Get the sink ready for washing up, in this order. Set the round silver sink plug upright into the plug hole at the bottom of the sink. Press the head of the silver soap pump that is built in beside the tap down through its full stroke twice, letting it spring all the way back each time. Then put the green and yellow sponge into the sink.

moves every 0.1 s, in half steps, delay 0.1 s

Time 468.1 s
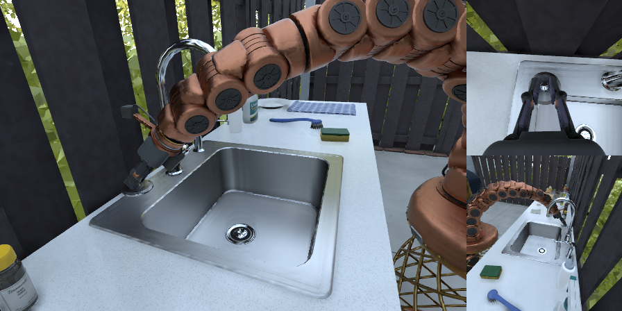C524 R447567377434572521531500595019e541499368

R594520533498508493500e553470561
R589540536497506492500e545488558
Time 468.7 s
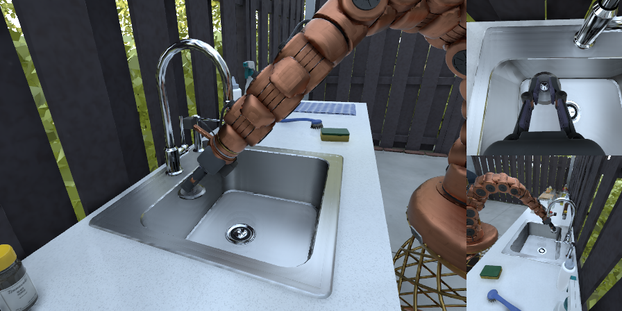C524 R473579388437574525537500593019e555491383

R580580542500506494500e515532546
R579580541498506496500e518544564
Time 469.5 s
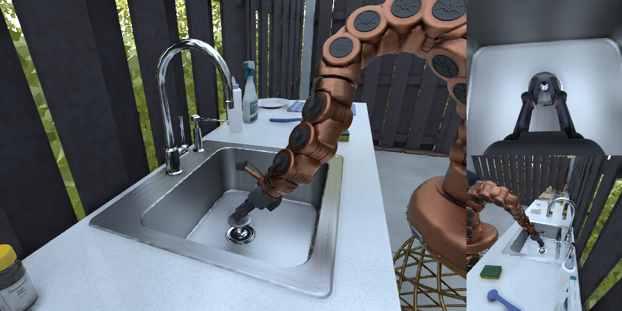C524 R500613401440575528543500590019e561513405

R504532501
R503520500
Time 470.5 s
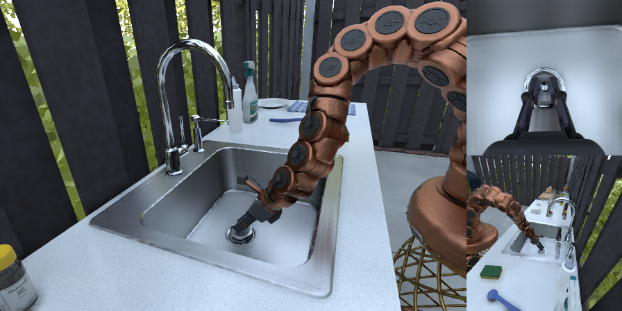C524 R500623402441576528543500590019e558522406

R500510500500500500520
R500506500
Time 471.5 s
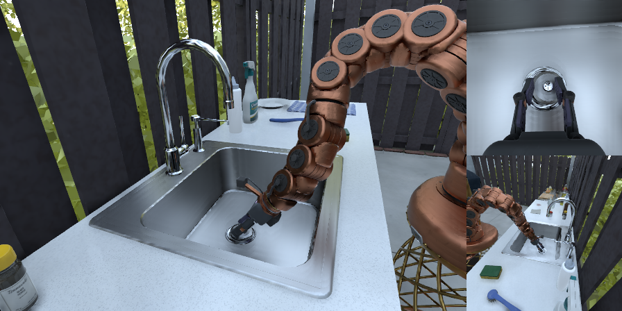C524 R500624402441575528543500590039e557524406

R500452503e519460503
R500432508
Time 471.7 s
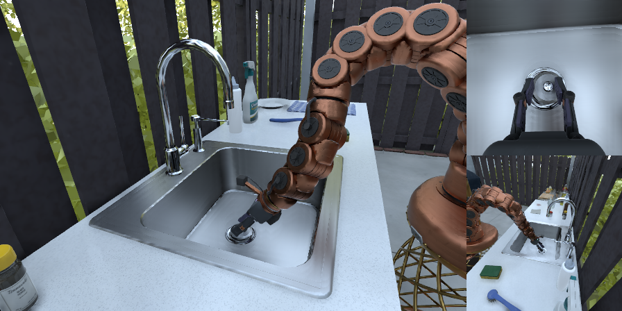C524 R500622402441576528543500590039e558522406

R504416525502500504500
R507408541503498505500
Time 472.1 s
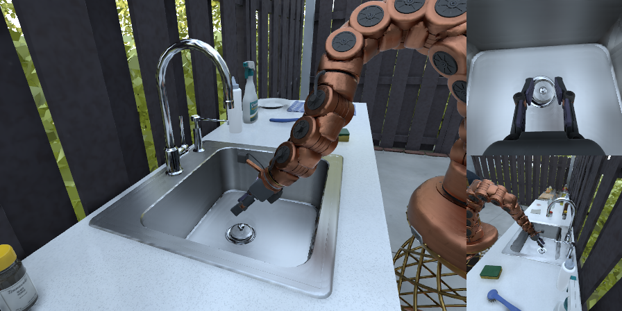C524 R501605406439574529543500590039e565508408

R511408560503496508500e561432530
R508408560503496505500e558430522
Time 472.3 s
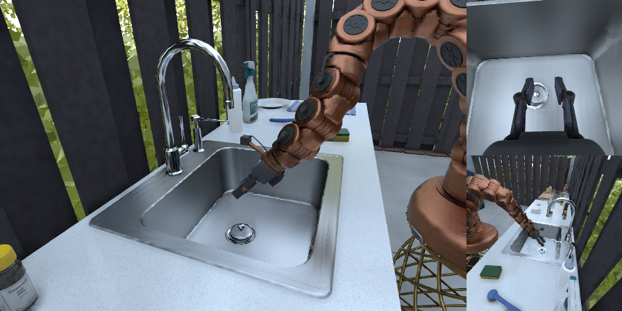C524 R502595412436571529542500591039e571501412

R504408565503498505500e553430512
R500412567502498507486
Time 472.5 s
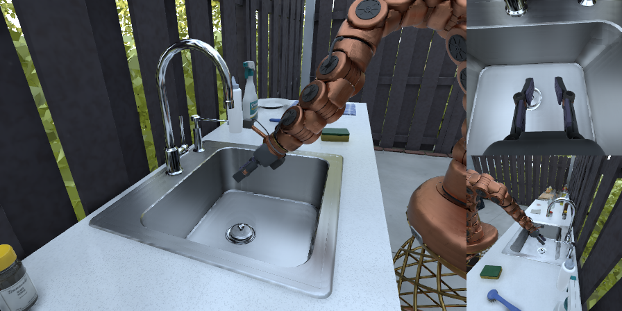C524 R503585418434569529540500591039e578493414

R496410568503498505500
R493414568502500504474
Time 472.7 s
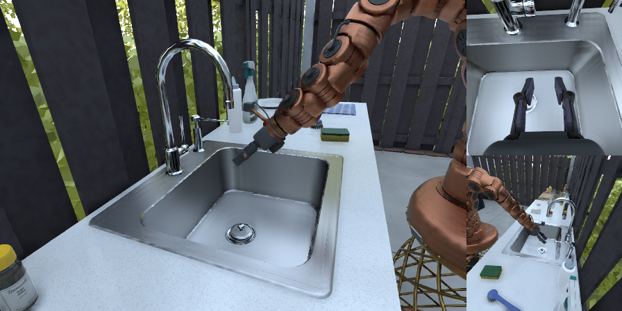C524 R503576425432567529540500592038e583486415

R484416569502500504500
R476416572502500504475
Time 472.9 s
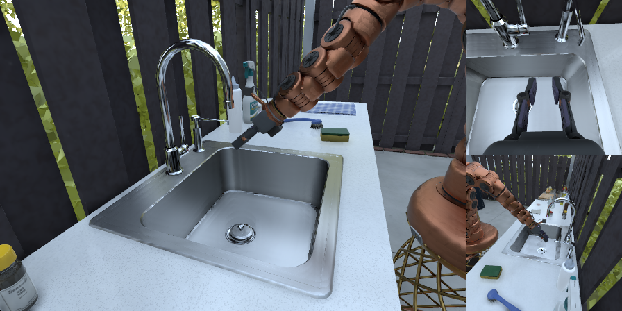C524 R502567432431566530540500592025e585479414

R464424570
R450432571
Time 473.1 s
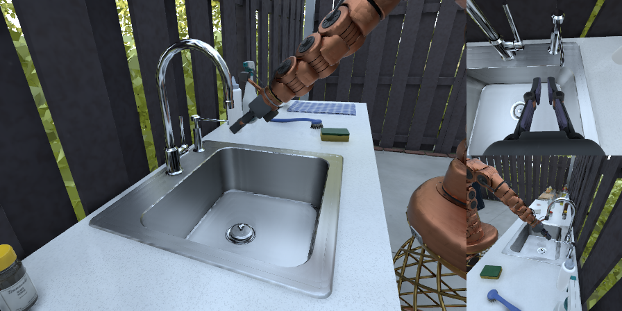C524 R500558440431565530540500592008e585474411

R439450566500500503500
R431464556
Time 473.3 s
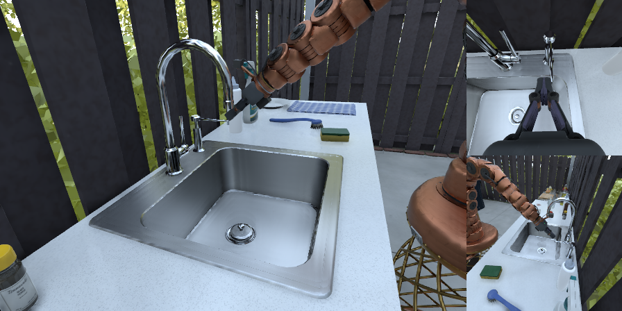C524 R495550447431565530540500592000e580471406

R437476543
R451486528
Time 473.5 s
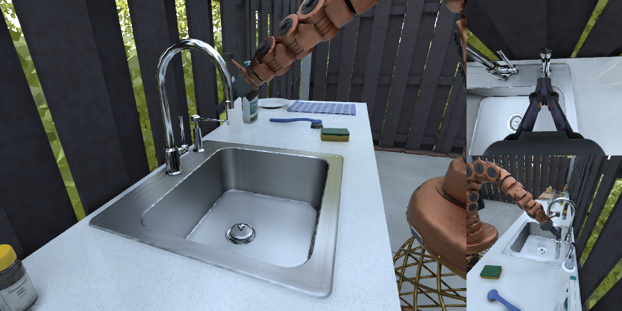C524 R487547452431565530540500592000e573474404

R467494519
R479496511
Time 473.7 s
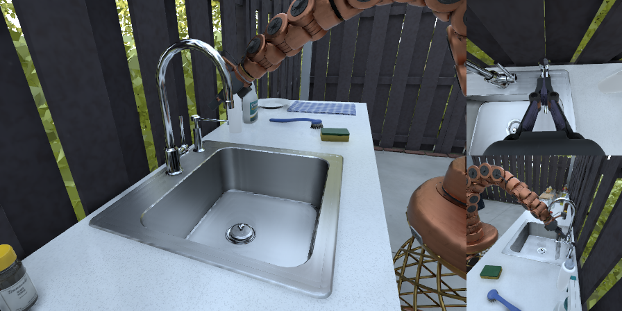C524 R482545455431565530540500592000e569476404

hold
hold
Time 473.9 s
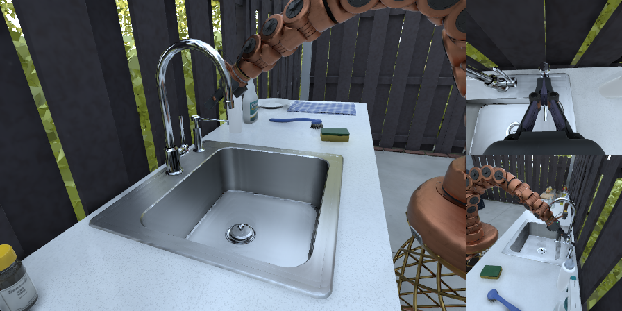C524 R480545456430565530540500592000e567478405

hold
hold
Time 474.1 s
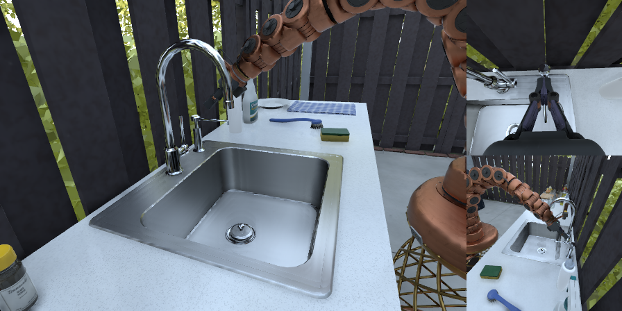C524 R479545456430564530540500592000e568477406

R508500497500500500510
R519502490
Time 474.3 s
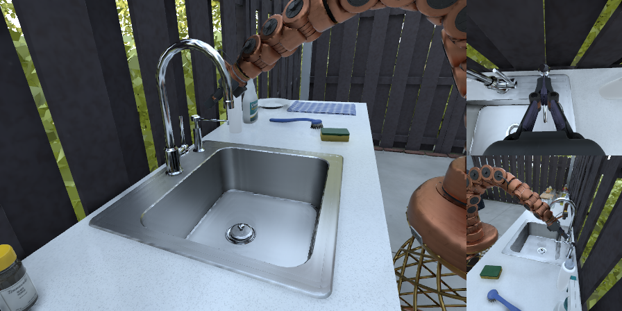C524 R479545457430564530540500592000e568477406

R540506479500502497500
R556510467498502496514
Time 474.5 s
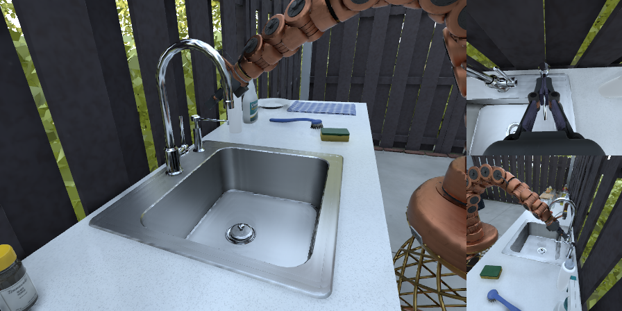C524 R481545456429564530539500592004e569476406

R573514457498504496500e551472476
R584522451498504493516e559472475
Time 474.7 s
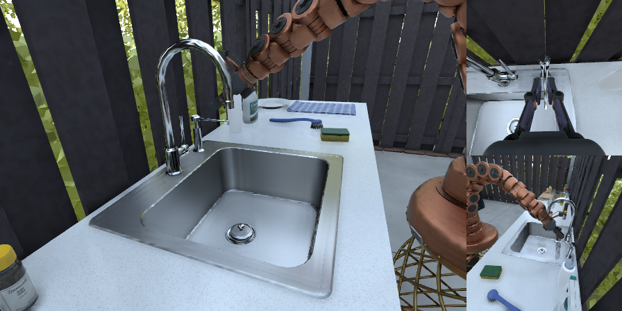C524 R487546452430565530540500592013e574473404

R584528441498504493500
R577538437497504492518
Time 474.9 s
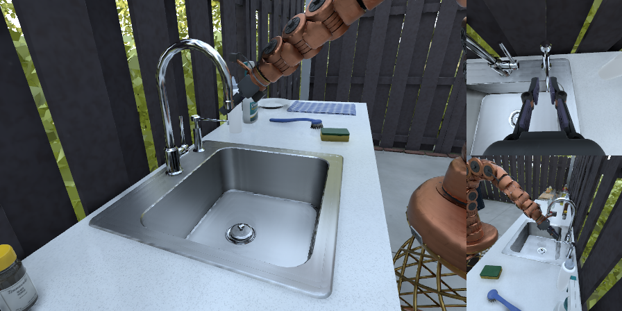C524 R496548447431566531541501591021e581470403

R566548435497504492500
R553560435498504490507
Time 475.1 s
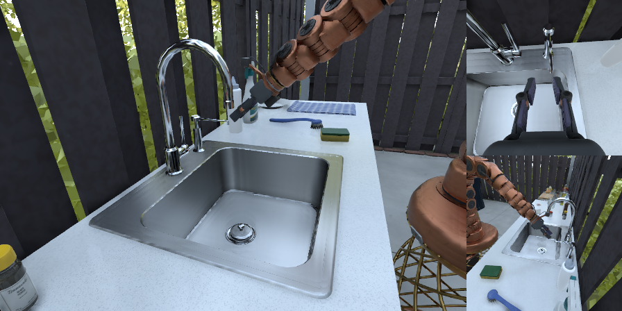C524 R504552440432567530542501591037e588469403

R534574434498504490500
R517580435498504493504e477538499
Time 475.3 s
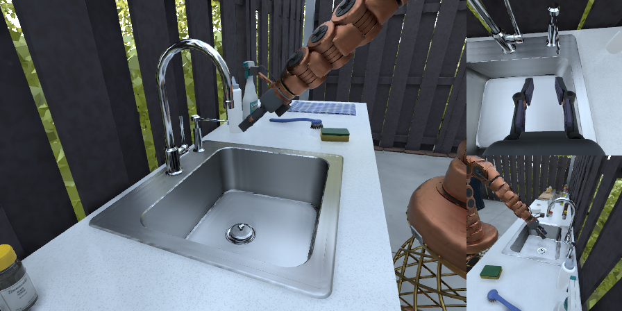C524 R510558433434569530542501591043e591470403

R501588439498502493500e459550507
R487588440500500494503e447560509
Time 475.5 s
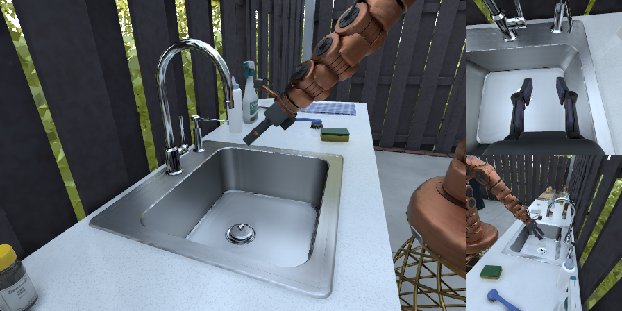C524 R512566426436571530544501590047e589474404

R475588443
R471586445500500497503
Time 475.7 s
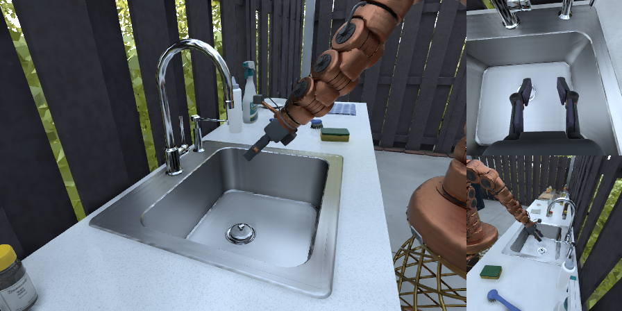C524 R511576420438572530543500590049e584481406

R467588447
R467590447499500499503
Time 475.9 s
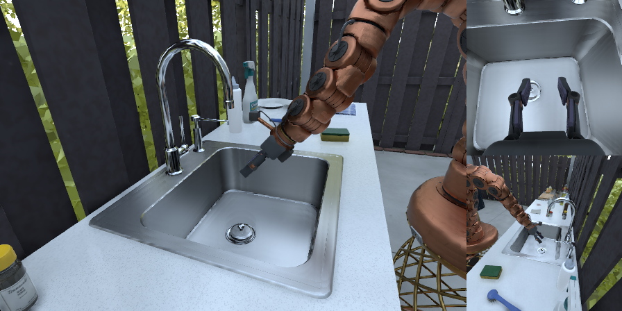C524 R508585414438573530543500590052e577488406

R472590453499500499500
R476592460
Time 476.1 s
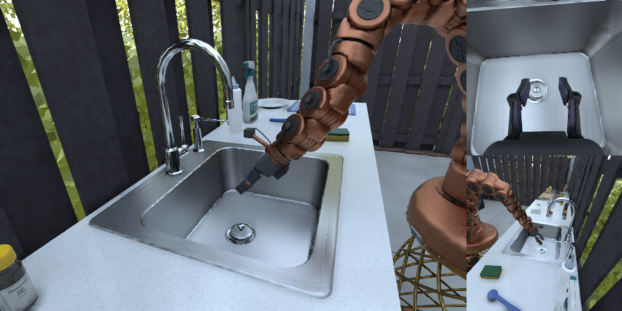C524 R504595408439574529543500590055e570497405

R484594473
R490590481500500500500
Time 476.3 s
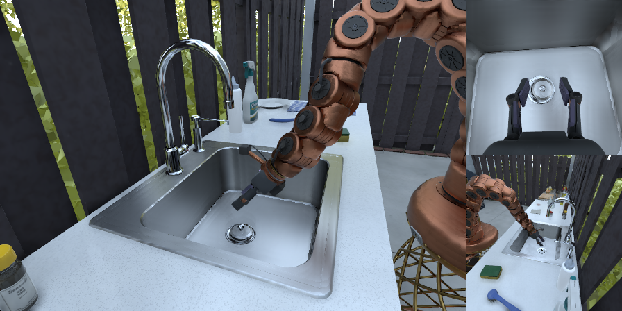C524 R501604404440574529543500590055e563505403

R498574490e475570510
R499552499
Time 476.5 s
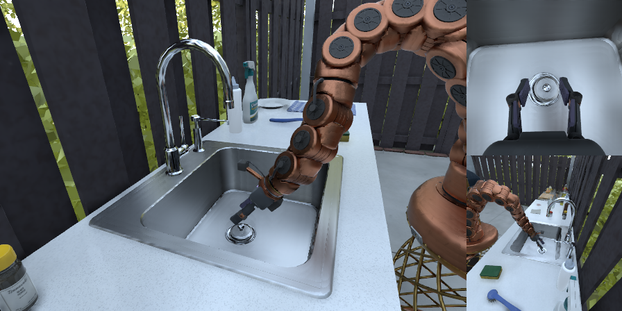C524 R500614402440574529543500590055e559514403

R501534501
R500520500
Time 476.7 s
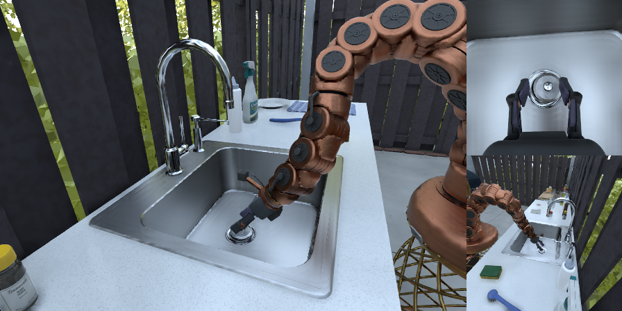C524 R500620401440574529543500590055e557520404

hold
R499502501
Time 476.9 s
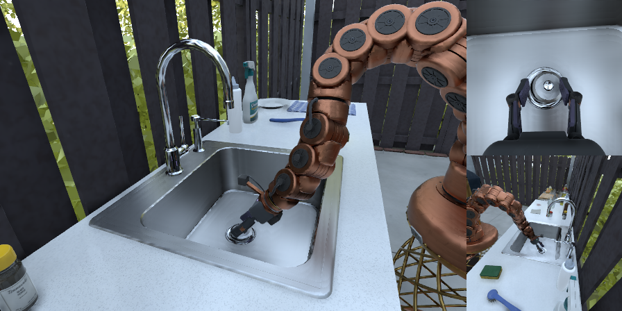C524 R500622401440574529543500590055e556522404

hold
R500500500500500500466
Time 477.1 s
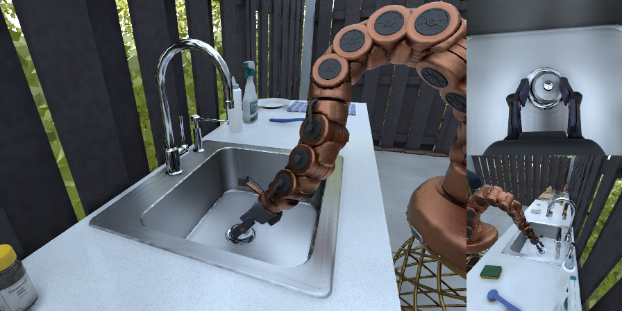C524 R500623401440574529543500590055e556523404

hold
hold
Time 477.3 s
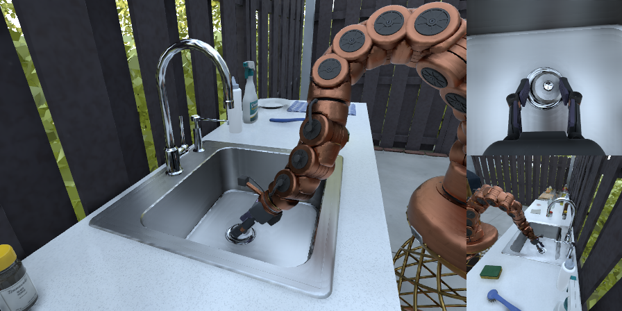C524 R500623401440574529543500590053e556523404

hold
hold
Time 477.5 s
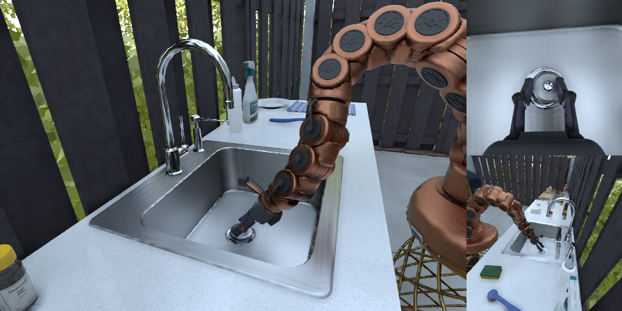C524 R500623401440574529543500590038e556523404

hold
hold
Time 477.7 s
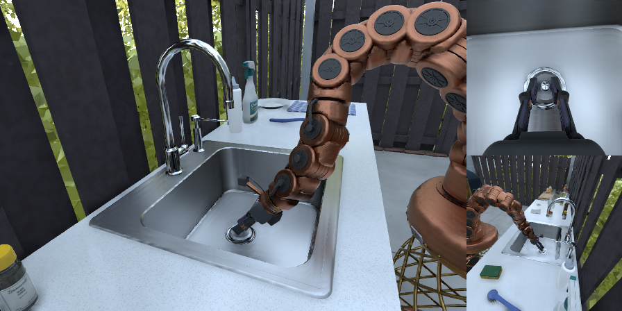C524 R500623401440574529543500590021e556523404

hold
R500500500500500500517
hold
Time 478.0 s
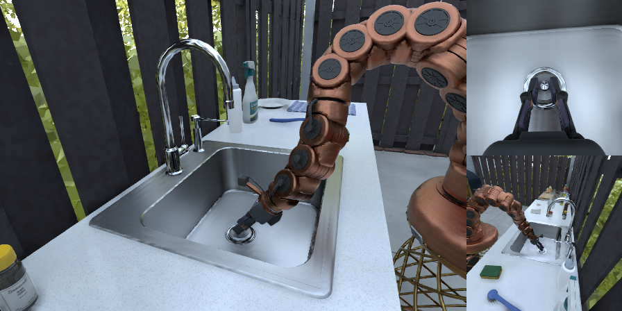C524 R500623401440574529543500590021e556523404

hold
hold
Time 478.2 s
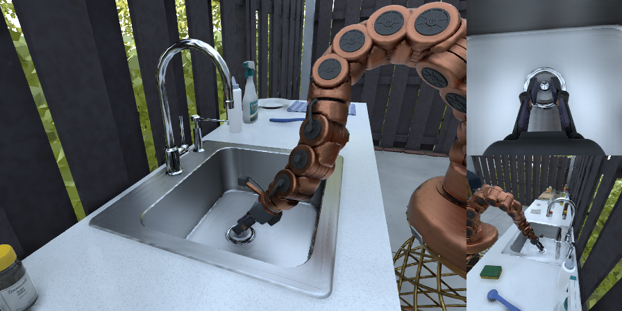C524 R500623401440574529543500590027e556523404

hold
hold
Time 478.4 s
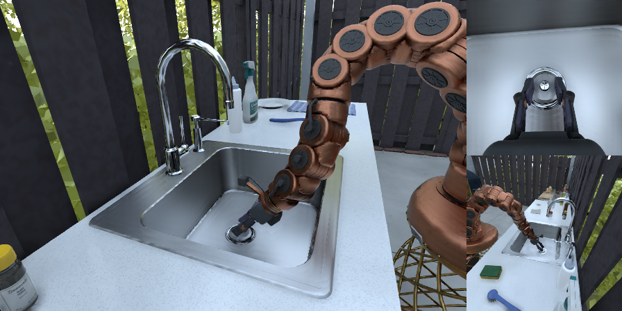C524 R500623401440574529543500590038e556523404

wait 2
R501490501
R501476501
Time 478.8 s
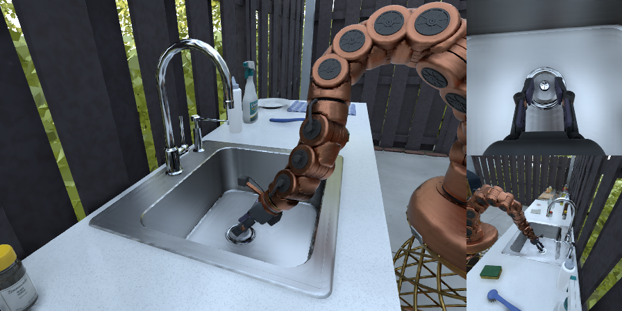C524 R500623401440574529543500590038e556523404

R500452503
R499434507
